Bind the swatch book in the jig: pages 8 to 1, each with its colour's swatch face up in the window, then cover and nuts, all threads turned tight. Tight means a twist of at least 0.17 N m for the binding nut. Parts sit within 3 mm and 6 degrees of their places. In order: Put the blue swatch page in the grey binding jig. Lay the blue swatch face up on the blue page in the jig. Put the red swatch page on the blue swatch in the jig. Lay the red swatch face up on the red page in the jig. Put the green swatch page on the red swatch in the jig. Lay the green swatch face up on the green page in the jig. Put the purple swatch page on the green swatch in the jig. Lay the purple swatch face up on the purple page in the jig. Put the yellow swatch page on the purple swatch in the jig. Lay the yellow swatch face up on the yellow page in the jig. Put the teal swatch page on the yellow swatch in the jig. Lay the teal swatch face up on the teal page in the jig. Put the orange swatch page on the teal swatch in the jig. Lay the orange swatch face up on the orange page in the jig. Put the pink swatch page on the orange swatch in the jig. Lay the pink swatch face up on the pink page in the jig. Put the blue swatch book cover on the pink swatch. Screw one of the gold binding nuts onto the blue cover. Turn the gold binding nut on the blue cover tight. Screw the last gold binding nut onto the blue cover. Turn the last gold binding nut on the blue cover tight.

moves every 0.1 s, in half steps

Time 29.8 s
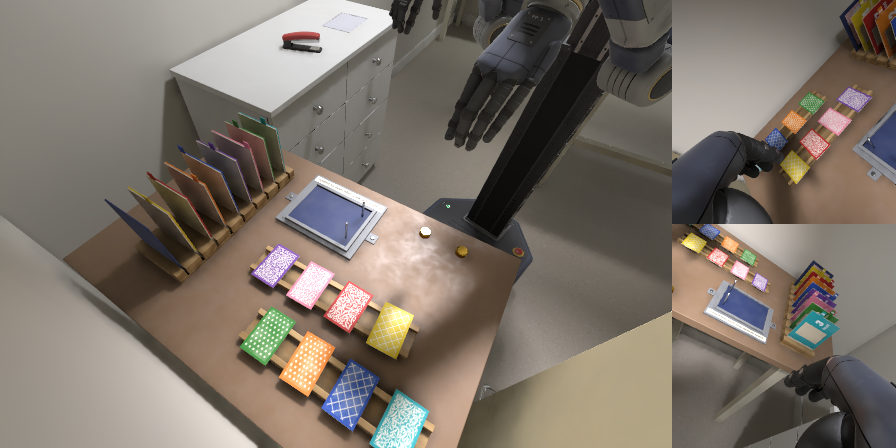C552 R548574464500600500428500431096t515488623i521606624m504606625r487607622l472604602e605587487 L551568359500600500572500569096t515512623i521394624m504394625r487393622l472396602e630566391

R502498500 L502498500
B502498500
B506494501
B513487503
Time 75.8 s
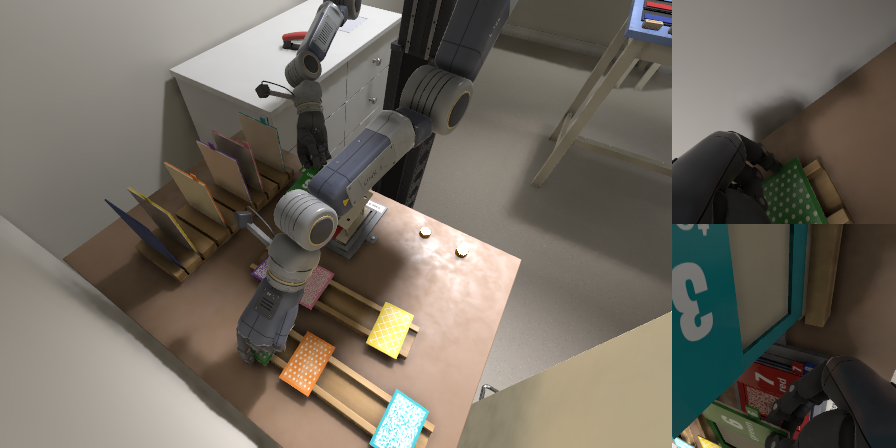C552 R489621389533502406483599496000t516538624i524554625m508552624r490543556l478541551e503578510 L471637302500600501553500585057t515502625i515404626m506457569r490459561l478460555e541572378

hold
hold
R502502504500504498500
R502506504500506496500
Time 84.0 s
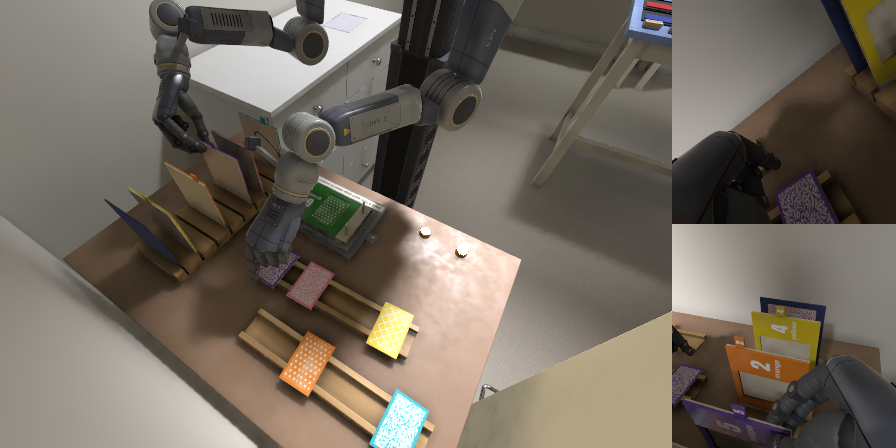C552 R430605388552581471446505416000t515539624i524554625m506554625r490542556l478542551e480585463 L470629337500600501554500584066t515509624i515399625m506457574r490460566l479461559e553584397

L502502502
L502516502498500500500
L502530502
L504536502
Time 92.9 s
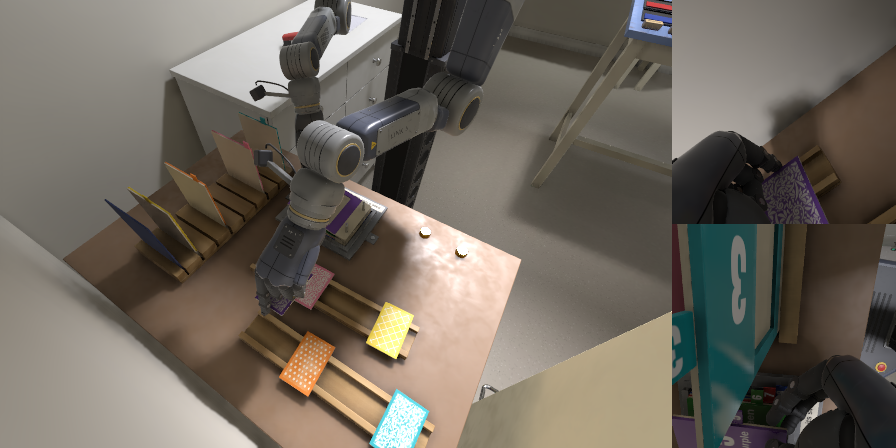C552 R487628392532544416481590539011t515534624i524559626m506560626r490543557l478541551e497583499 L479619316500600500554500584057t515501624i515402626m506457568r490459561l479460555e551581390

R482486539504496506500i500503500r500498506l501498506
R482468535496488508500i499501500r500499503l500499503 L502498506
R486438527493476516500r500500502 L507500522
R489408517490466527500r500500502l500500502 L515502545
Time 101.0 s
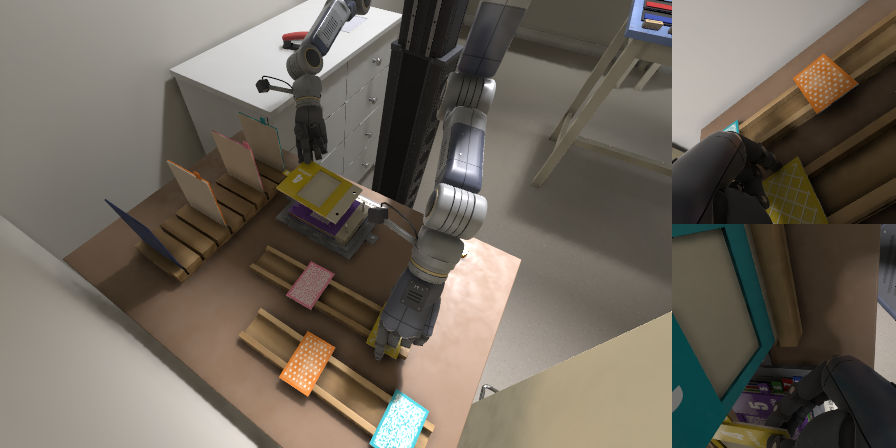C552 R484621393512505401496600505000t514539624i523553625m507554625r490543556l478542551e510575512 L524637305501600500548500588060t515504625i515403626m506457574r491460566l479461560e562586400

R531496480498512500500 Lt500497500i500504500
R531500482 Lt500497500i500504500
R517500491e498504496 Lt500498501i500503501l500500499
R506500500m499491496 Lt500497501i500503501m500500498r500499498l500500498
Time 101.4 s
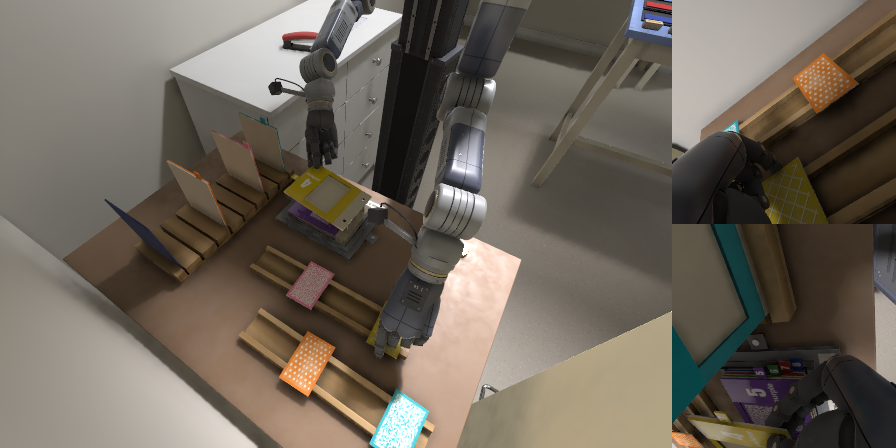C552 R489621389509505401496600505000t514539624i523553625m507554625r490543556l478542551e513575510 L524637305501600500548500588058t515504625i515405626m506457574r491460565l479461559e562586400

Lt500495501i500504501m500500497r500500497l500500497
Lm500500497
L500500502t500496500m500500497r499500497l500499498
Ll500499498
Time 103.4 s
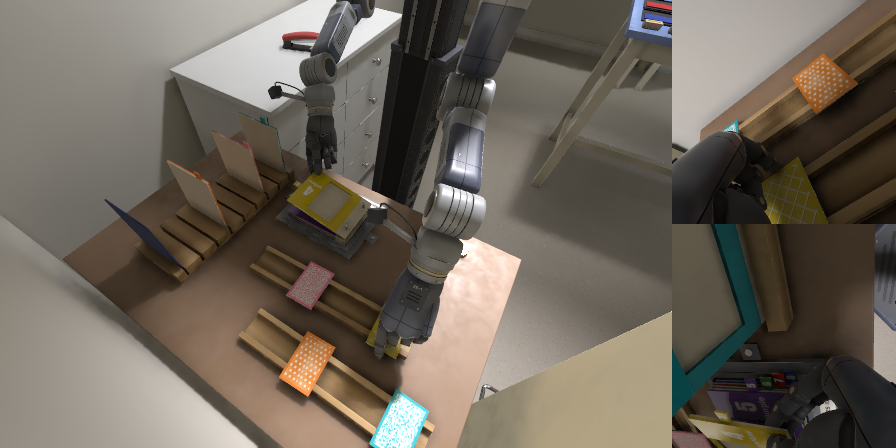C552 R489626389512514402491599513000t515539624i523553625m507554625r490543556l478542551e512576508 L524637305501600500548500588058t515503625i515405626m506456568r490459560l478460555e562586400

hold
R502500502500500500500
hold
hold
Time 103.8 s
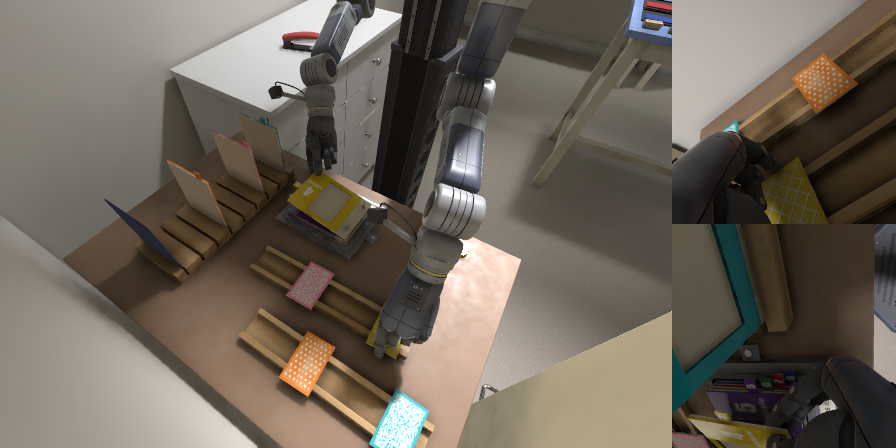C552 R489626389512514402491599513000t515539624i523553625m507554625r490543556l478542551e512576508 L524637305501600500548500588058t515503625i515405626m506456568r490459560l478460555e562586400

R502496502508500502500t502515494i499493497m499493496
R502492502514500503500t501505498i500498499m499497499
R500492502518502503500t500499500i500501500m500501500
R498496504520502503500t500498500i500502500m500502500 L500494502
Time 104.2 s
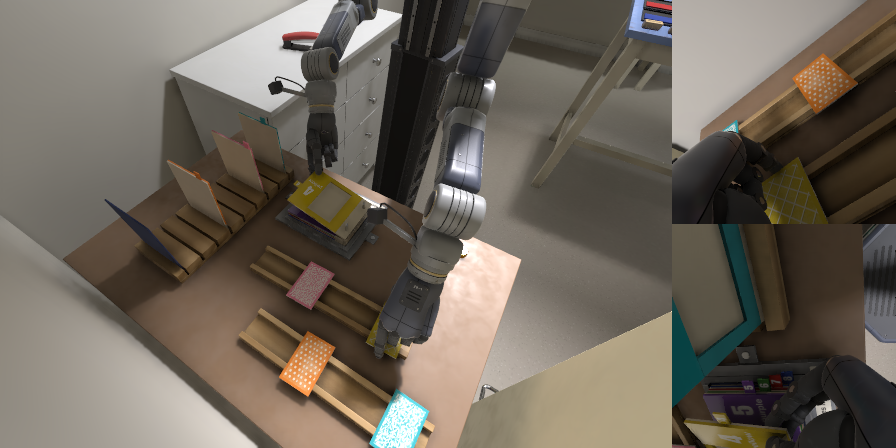C552 R489625390511525404489596524003t515537624i524554626m507555626r490543556l478542551e514577505 L524637305501600500548500588058t515503625i515405626m506456568r490459560l478460555e562586400

R496500506524502503500t500497500i500503500m500503500 L500476504
R493502512528502504500t500496500i500504500m500504500 L497458512
R487502525524502503500t500495500i500507500m500507500r500500503l501498504 L483452545500502500500
R484498533514500501500t500497500r500499504l500499503 L467458580500504500500
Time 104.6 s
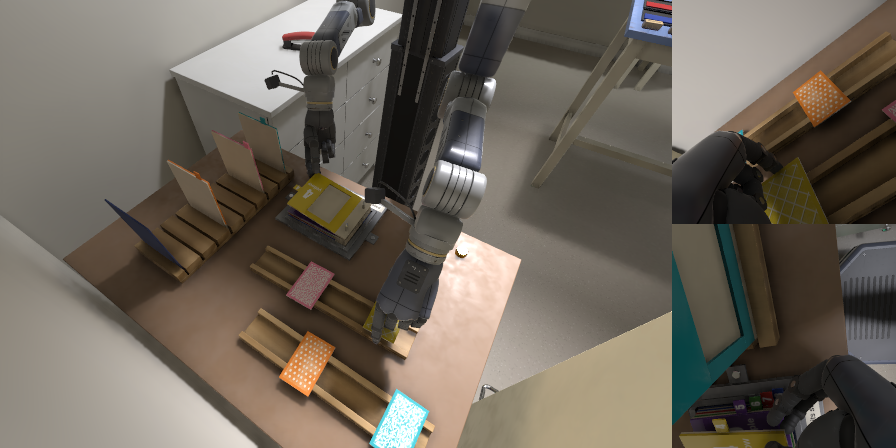C552 R487626393509542410488590541014t515532624i524560625m507561626r490543558l478541553e512579501 L521629311500600500549500587058t515503625i515405626m506456568r490459560l478460555e564586403

R482490541504498504500r500498507l501498506 L456470607500504500500
R485478543500492508500m499500500r500499504l500499503 L449478619500504500500
R490452533497480514500r499501503l500500503 L447482625500504500500
R495426522493466524500r500500502l500500502 L447484625500504500500
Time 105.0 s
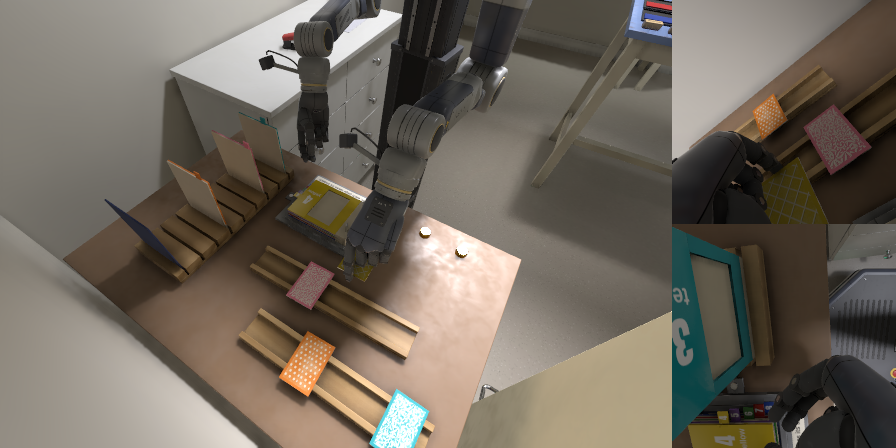C552 R484619401515543411476589539016t515531624i524562625m506562626r490542563l478540557e516576506 L510624337501600499551500586058t515503625i515405626m506456568r490459560l478460555e573587416

R493404520492456535500r500500502e484490533 L445486623500504500500
R487396525492448541500l501500502 L447486621500504500500
R469412526493446545500r500499501 L451490615500504500500
R452436527493446549500r500499501l501500501 L456500603
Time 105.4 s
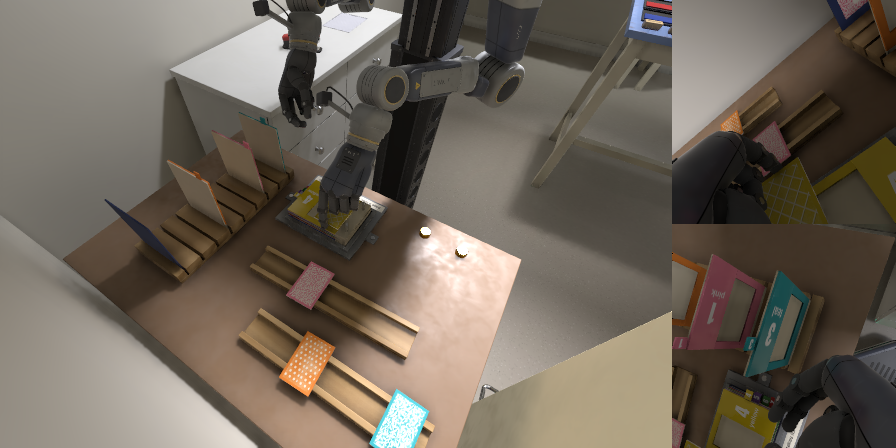C552 R480599407535546419438576517016t515531624i524562625m506562626r490541565l479540559e512574512 L499622363501600498554501584058t515503625i515405626m506456568r490459560l478460555e582585420

R438458528491448551500r500499501 L470520570502502500500
R427472526491448553500 L484532539502502500500
R423480525493448553500 L493524516
R423482521493446551500
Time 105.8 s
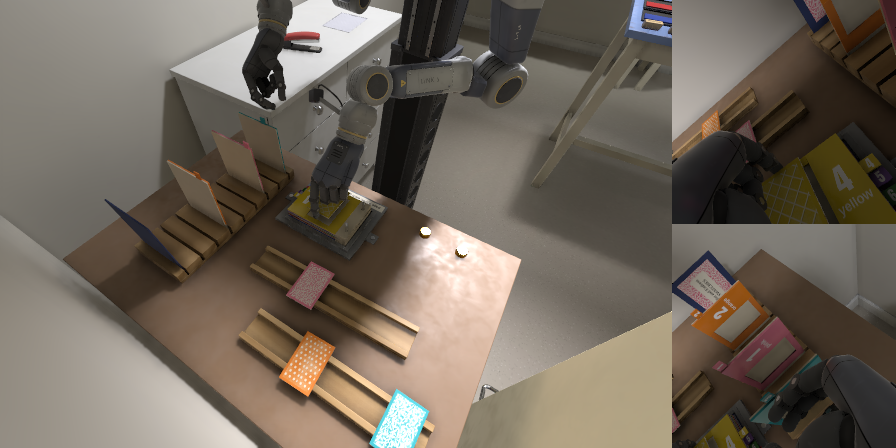C552 R464593413545558432413547482016t515531624i524562625m506562626r490540566l479539559e509574514 L496627371501600499554500584058t515503625i515405626m506456568r490459560l478460555e584585420

R427484516493442547500
R432486510495440542500
R436488502498436538500
R442492497500434534500
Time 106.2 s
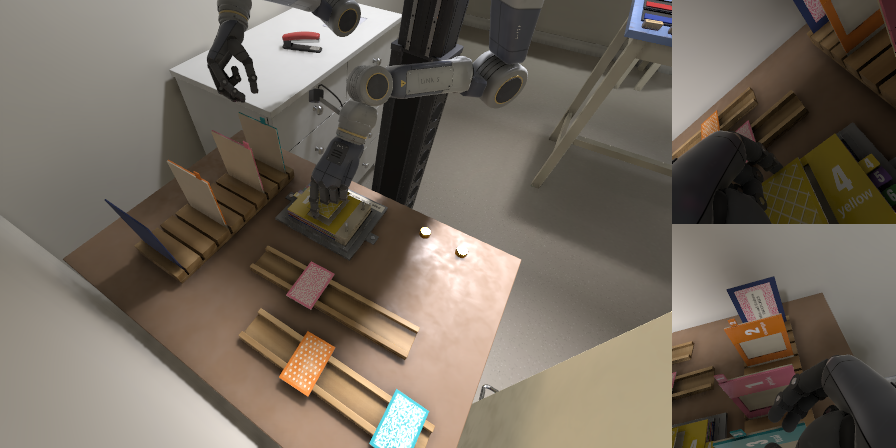C552 R450591415553571454422520441016t515531624i524562625m506562626r490540566l479539559e501582500 L496627371501600499555500584058t515503625i515405626m506456568r490459560l478460555e584585420

R452506497498438530500
R464520498498448528500
R478528501497464522500
R490530505499478516500
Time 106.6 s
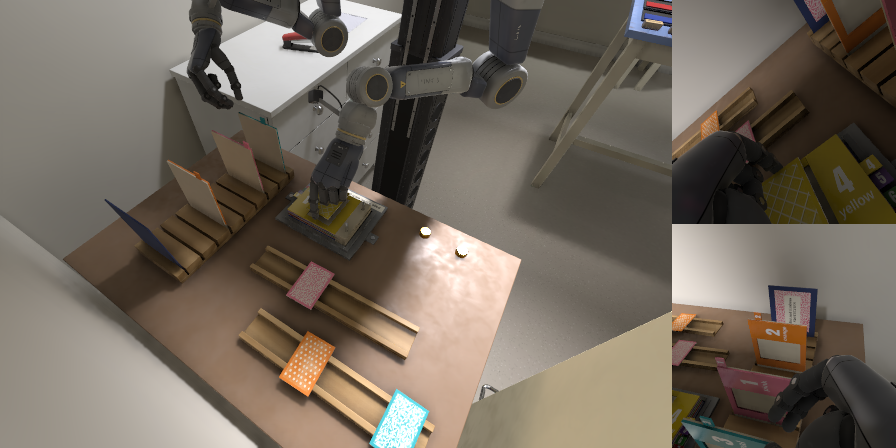C552 R442596415553580470444506417016t515531624i524562625m506562626r490540566l479539559e493587480 L496627370501600499555500584058t515503625i515405626m506456568r490459560l478460555e584585420

R496518506
R500506504500498504500
hold
hold
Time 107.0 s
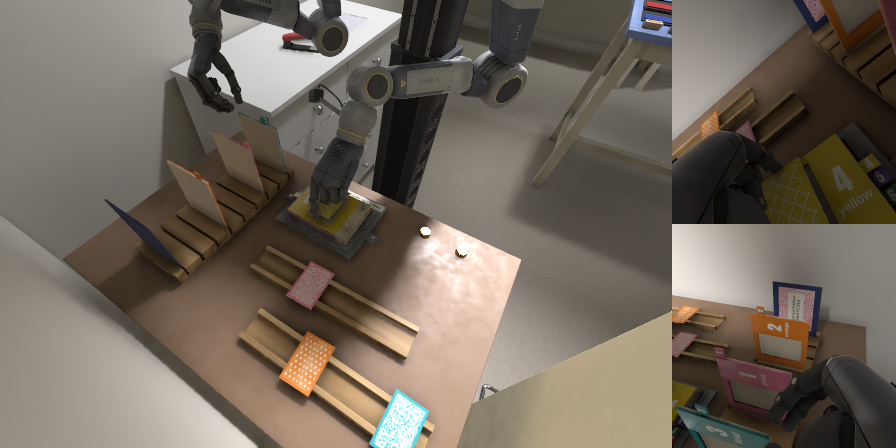C552 R442598415551581472446505416016t515531624i524562625m506562626r490540566l479539559e493587480 L496627371501600499555500584058t515503625i515405626m506456568r490459560l478460555e584585420

hold
hold
R502498502
R502496500
hold
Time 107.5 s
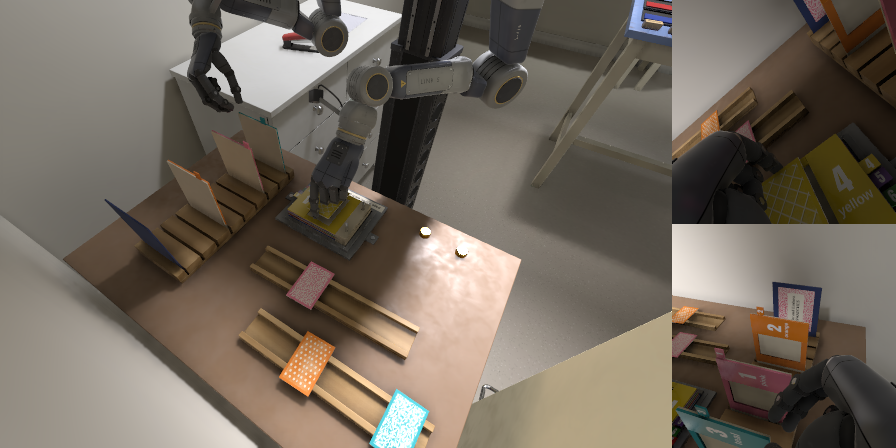C552 R442597415551581472446505416016t515531624i524562625m506562626r490540566l479539559e493587480 L496627371501600499555500584058t515503625i515405626m506456568r490459560l478460555e584585420

hold
hold
R512514497 L502504502
R522528493t500503501i500496500m500495500 L502510502
R525532490t500504500i500495500 L502512502
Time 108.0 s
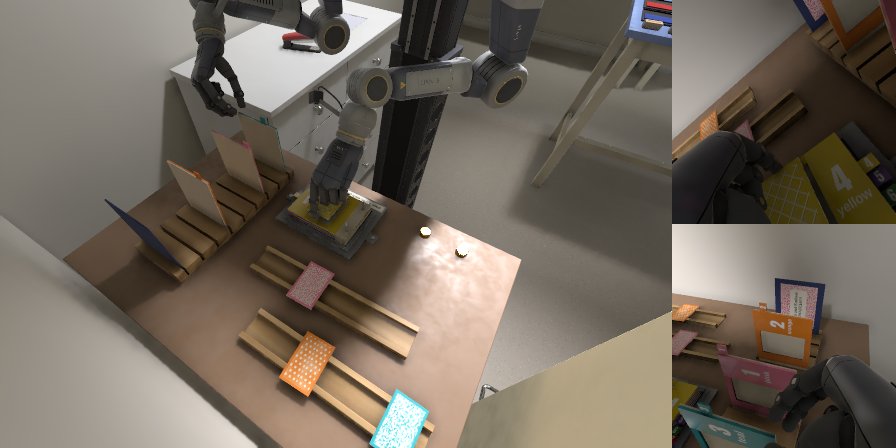C552 R444601414551581472446505416015t515532624i524561625m506561626r490540566l479539559e494586484 L496628371501600499555500584058t515503625i515405626m506456568r490459560l478460555e584585420

R521530491498500498500t500505500i500495500m500494500 L502510502i500503500
R514518493t500506500i500494500m500494500 L500506502t500499500i500501500
Ri500495500m500494500 L500502500t500501500i500499500
Rt500505500i500494500m500497500 Lt500502500i500498500
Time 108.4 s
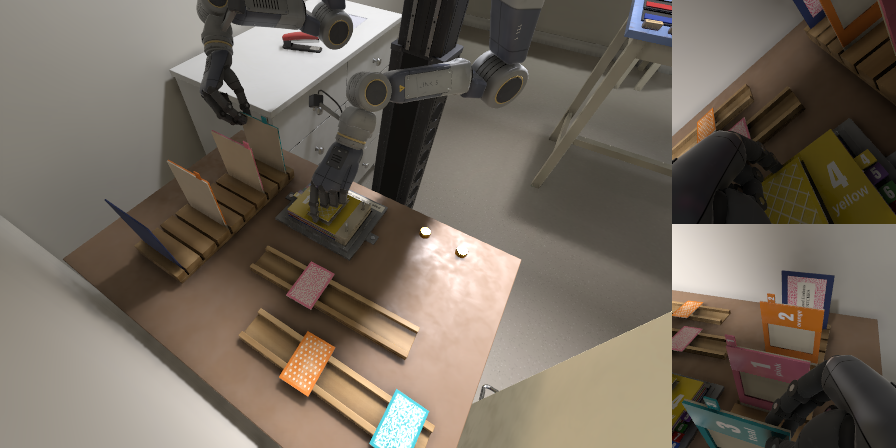C552 R447605413552580471446505416003t515537625i524555626m506554626r490540566l479539559e496586488 L495629371501600499555500584059t515504624i515404626m506456568r490459560l478460555e584585420

Rt501507497i499497498m500496497 Lt500503500i500498500
Rt502516493i498494496m500493495r500500497l500500497 Lt500502500
Rt503522490i497492495m499490494 Li500498500m500500503r500500502l500500502
Ri498491496r500500497 Li500498500m500501504r500501503l501501503
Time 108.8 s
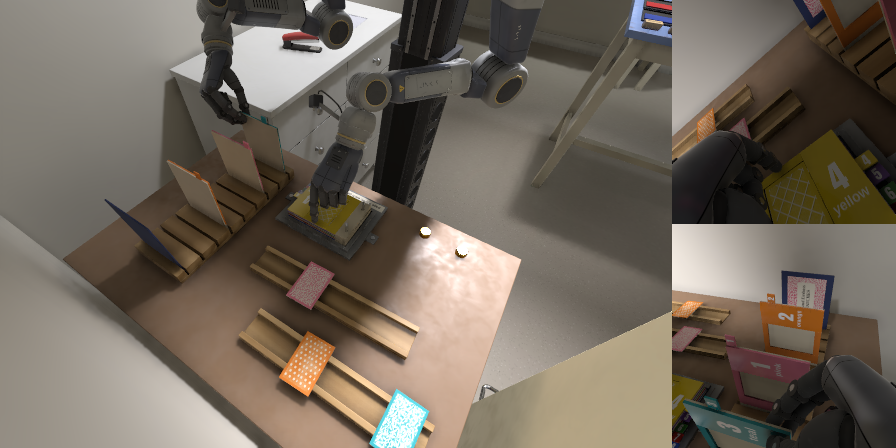C552 R447605413552580471446505416000t515539624i523554625m506554625r490540563l479539557e496586488 L496629371501600499555500584063t515506624i515402625m506456569r490459561l478460555e584585420

Rt503520492r500500497l501500498 Lm500501504
Rl501501498 Lm500500503r500500502l501501502
Rr500500497l501501498 Lr500500502l500500502
Rr500500497l500500498
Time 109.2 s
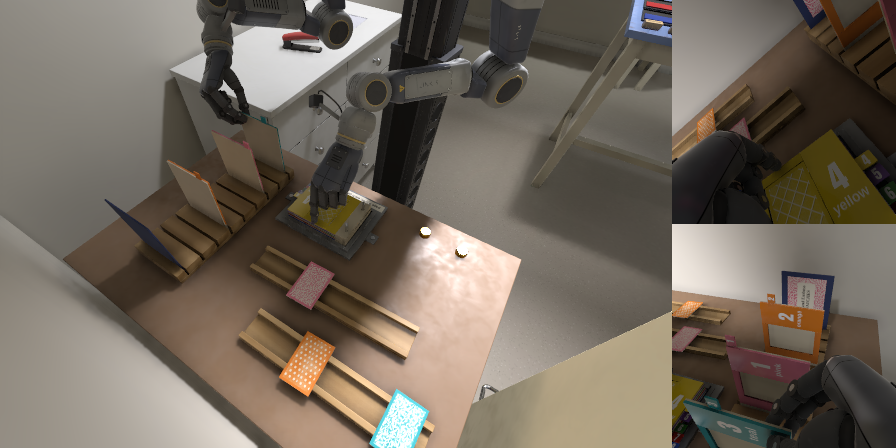C552 R447605413552581471446505416000t515539624i524554625m505554625r490540560l479540554e496586489 L496629371501600499555500584063t515506624i515400625m506456574r490460565l479461559e584585420

Lr500500502
Rr500501498l500500498
hold
hold
R500474500r499501499l500501499 L504478496t500503499i500497499
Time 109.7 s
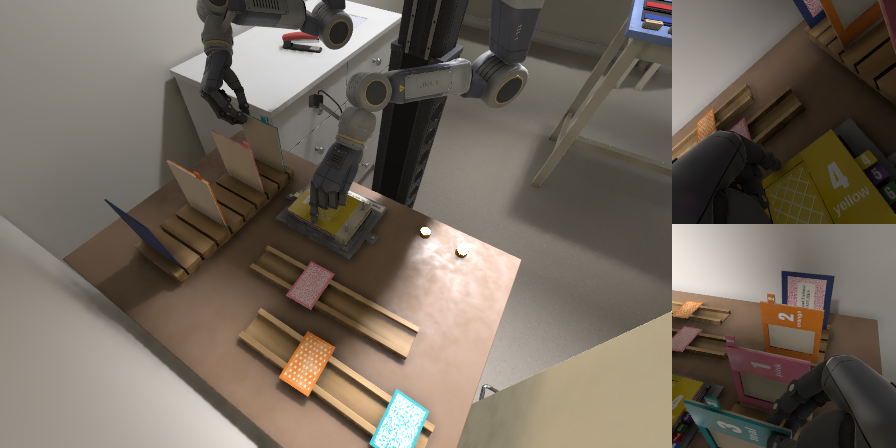C552 R447604413552580471446505416000t515539624i524554625m505554625r490541558l479540552e496586489 L496629371501600499555500584063t515506624i515400625m506456574r490460566l479461560e584585420

R502450498 L509462481
R513438491495500490500 L518472439t500502500
R527440484487500479500r500501499l500501499 L530490400
R546462473480504459500 L535498380
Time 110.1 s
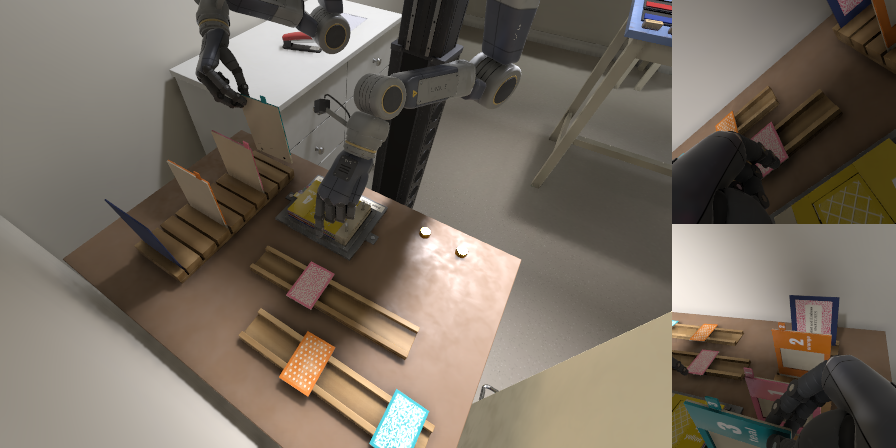C552 R451591409560572466446505416000t515539624i524554625m505554625r490542556l478542551e494587483 L500624355501600500555500584068t515509624i515397624m506456574r490460566l479461560e580586419

R564492466477512443500 L537500374
R558518472490526436500 L538500373
R543534483508536435500 L538500373
R533540490520540439500 L537500374
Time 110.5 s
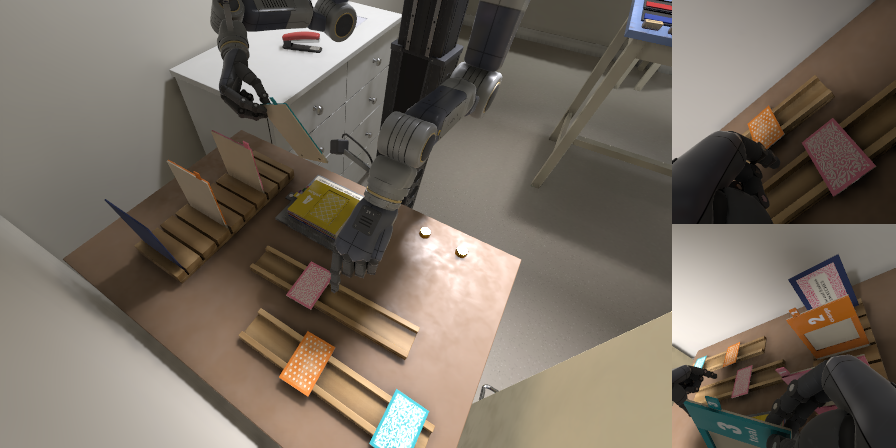C552 R463595403577538449437531429000t515539624i524554625m505554625r490542556l478542551e498584496 L508625326501600500555500584067t515509624i515397624m506456574r490460566l479461560e569587411

R530544492524542440500e511482553 L537500374500500502500
R528544492527542442500e509482546 L537502374
R530542494529542442500 L537500374
R530540494528542440500 L537500376498502500500e474470401
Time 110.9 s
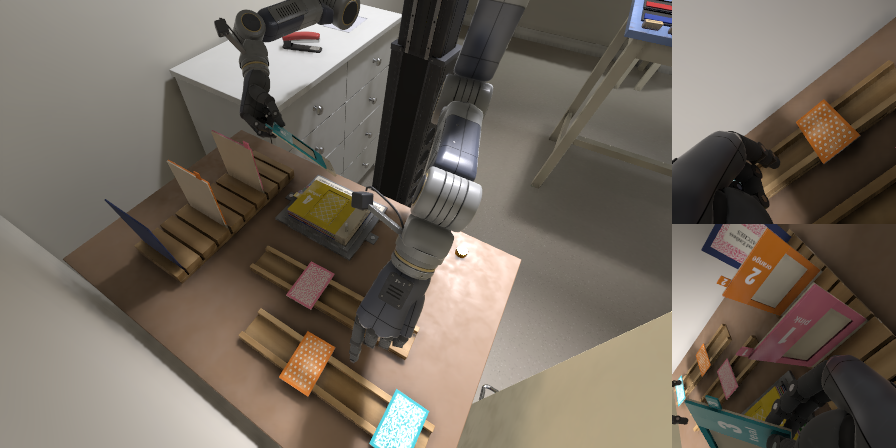C552 R468603400570517431442571459000t515539624i524554625m505554625r490542556l478542551e500580506 L515625298499600501555500584067t515509624i515397624m506456574r490460566l479461560e559584393

R530540494526542440500 L537500376
R532540494527542442500 L537502380
R532544494527542442500 L531504390
R528552494525538444500 L523514422
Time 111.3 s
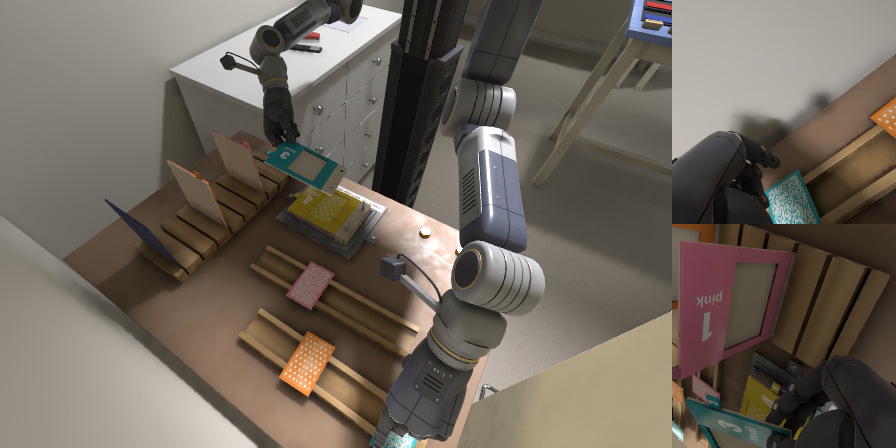C552 R474613398550506413472596491000t515539624i524554625m505554625r490542556l478542551e503578509 L523626272499600501555500583067t515509624i515397624m506456574r490460566l479461560e556573370

R524556497523534451500 L513522455
R518546497518526465500 L505516482
R512532499511516477500t502519492r500501500
R506516502 L498500504
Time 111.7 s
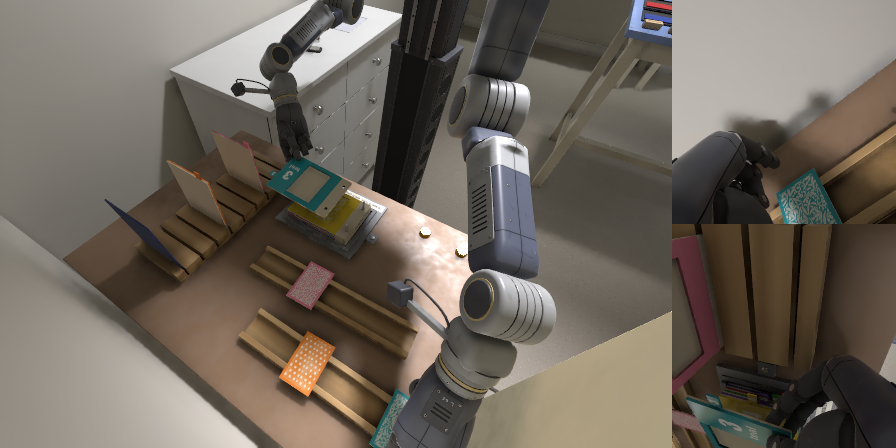C552 R477622397536506407495600505000t515539624i524554625m505554625r490543556l478542551e504579508 L524629268499600500555500583067t515509624i515397624m506456574r490460566l479461560e556568364

R502504504502502498500
hold
hold
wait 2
L500496504
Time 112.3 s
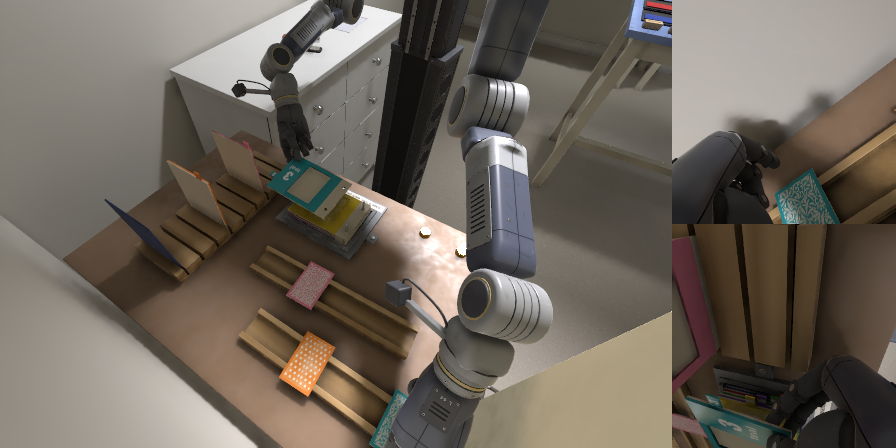C552 R477622397536507407495600505000t515539624i524554625m505554625r490543556l478542551e504579508 L524629268500600500555500583067t515509624i515397624m506456574r490460566l479461560e556568364

R498498502
hold
hold
hold
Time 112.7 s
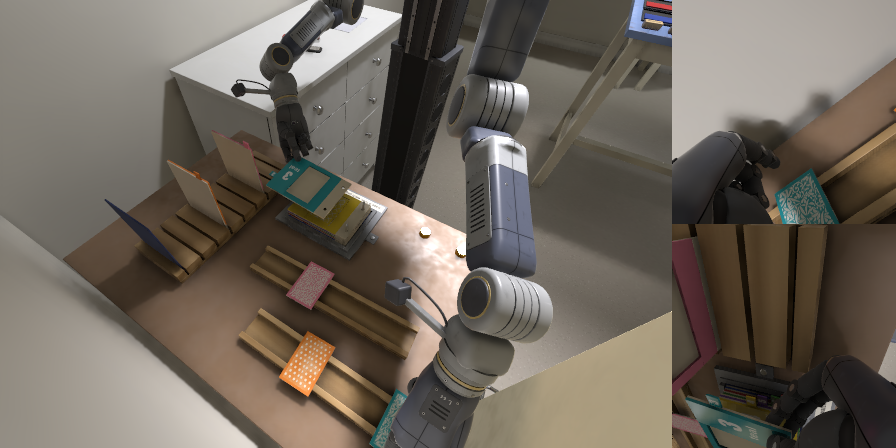C552 R477622397536507407495600505000t515539624i524554625m505554625r490543556l478542551e504579508 L524629268500600500555500583067t515509624i515397624m506456574r490460566l479461560e556568364

R515494491496500502500 L502514504
R531490482496500504500 L502530504
R539492478496500506500 L502534502
R539494478 L500530502t500495500i500507501
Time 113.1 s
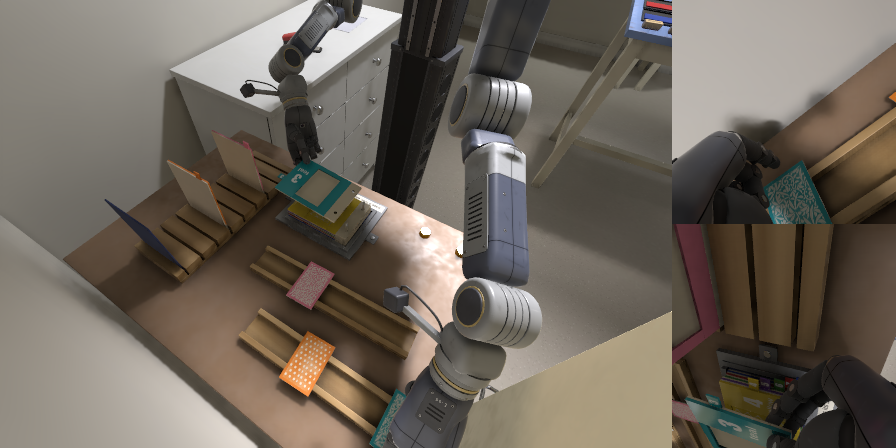C552 R484621392535506407492600503000t515539624i524554625m505554625r490543556l478542551e503578509 L524635268500600500555500583067t515509624i515398625m506456574r490460566l479461560e556567363

R537498480498500502500 L500518502i500508501
R529500482 Lt500495500i500507500
R517500491 Lt500495500i500505500
Lt500497500i500501500
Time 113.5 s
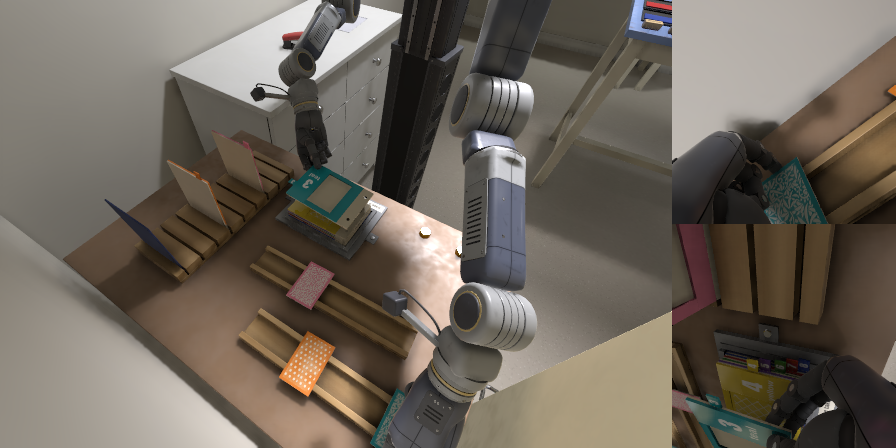C552 R489621389535506407491600503000t515539624i524554625m505554625r490543556l478542551e502579508 L524637268500600500555500583058t515503624i515405625m506456574r490460566l479461560e556567362

Lt500495501i500504501m500500498r500500498l500500498
Lm500500497r500500497
Lt500494501i501507501m500500497l500500497
Lm500500497r500500497
Ll500499498
